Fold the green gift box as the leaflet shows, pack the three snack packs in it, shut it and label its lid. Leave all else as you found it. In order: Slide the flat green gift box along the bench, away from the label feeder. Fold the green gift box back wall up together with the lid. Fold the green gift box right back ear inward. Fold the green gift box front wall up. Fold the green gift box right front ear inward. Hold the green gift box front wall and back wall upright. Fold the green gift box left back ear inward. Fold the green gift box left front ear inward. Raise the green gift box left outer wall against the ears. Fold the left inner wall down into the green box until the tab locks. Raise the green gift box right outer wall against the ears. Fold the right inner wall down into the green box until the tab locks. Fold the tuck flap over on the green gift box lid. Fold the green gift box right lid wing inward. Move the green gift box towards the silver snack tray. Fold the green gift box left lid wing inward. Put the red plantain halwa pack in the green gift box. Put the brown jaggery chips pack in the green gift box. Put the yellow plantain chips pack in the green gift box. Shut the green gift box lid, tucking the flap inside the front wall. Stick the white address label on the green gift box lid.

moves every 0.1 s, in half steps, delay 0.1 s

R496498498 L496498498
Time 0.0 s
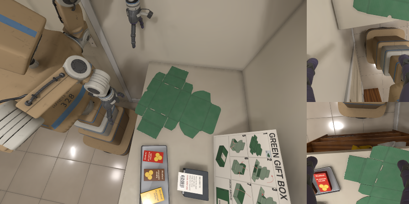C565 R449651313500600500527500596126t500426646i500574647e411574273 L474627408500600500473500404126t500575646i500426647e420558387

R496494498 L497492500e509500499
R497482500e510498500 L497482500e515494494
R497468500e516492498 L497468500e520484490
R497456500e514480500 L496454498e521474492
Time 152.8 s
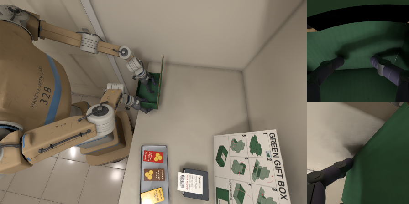C565 R487699334571571502484512598006t500486645i500509644e446616289 L491699370543590492519500598041t500528646i500470647e408630398

R497490500502510503500
R497490500505510504500t500504499i500494498
R498490501506510505500t500499500i500500499 Li500499502
R497490500507510507500i500501499
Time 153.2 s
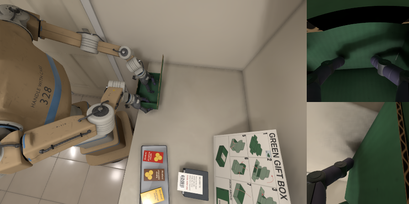C565 R487698334569573500490510599006t500486646i500509645e446616289 L491699370543590492519500598041t500529646i500471647e408630398

R497488500513510508500t500497499i500503499 Li500499502
R494488499517510510500t500500499i500501500 Lt500499500i500500502
R493486497519512509500t500498500i500502500
R493482497517512510500t500492500i500510501
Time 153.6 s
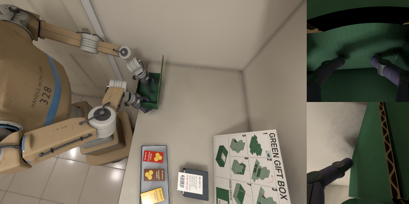C565 R486696334564577501497500600011t500484645i500511644e448615286 L491699370543590491519501598041t500529646i500471647e408630398

R493480500515510511500t500492501i500512502 Li500500501
R490470500512508514500t500491501i500513502
R484454502507504517500i500509501
R484456502503502515500 Li500501501
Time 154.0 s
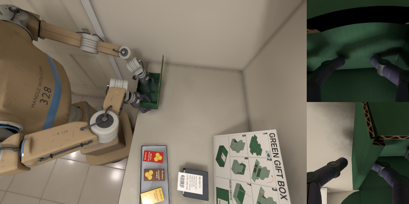C565 R484691334557582506506489599033t500474646i500524646e451613281 L491699370543590492519500598040t500528646i500471647e408630398

R488476501
Rt500499500
R497498500
hold
Li500502501
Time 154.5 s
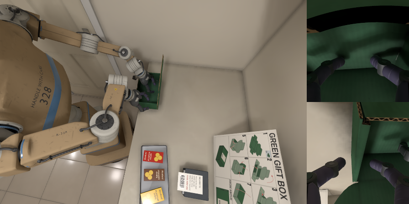C565 R482686334553585506507488599039t500472646i500527646e453611280 L491699370543590492519500598040t500528646i500471647e408630398

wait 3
R489484495509488506500e521482463 Li500503501
R480472492518476514500e534472427
R476466490520470518500 Lt500501500
R477462489520468518500
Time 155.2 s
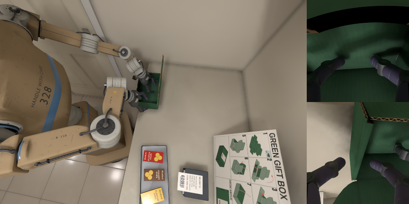C565 R480684334548586515500483598039t500472646i500527646e456608273 L491699370543590492519500598040t500528646i500471647e408630398

R481462491522468517500
R485462493522468517500e505502408 Lt500500501
R490462493520468515500
R494460492520468510500
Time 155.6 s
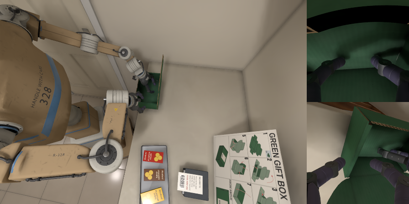C565 R476677333532587537481467593039t500472646i500527646e460606254 L491699370543590492519500598040t500529646i500472646e408630398

R498460494515470497500 Li500503501
R498460494509472481500
R501460494507472473500 Lt500499500
R504460492507472473500
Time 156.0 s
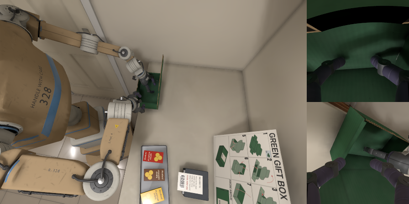C565 R476669331523582552461459583039t500472646i500527646e459605241 L491699370543590492519499598040t500529646i500472647e408630398

R506458491507472473500
R507458493507472473500
R510458493507472473500
R510460493507472473500
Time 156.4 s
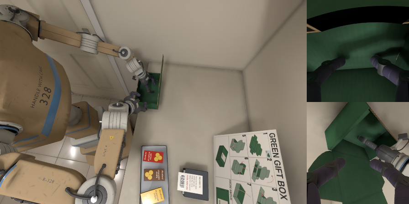C565 R477660329528574561437466570039t500472646i500527646e457603232 L491699370543590492519500598040t500529646i500472647e408630398

R511460495507472473500 Li500504502
R513462494506472471500
R514464495507472473500 Li500504501
R514468495507472473500 Li500503501
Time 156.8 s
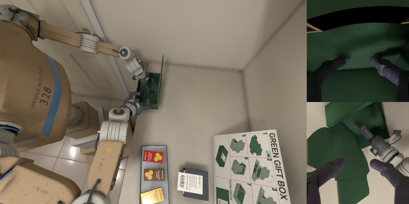C565 R480652328528565570419478554039t500472646i500527646e454602224 L491699370543590492519500598039t500529646i500473647e408630398

R515470497508474470500
R515472497510476469500
R516472498510478469500 Lt500499499
R519472499511480467500
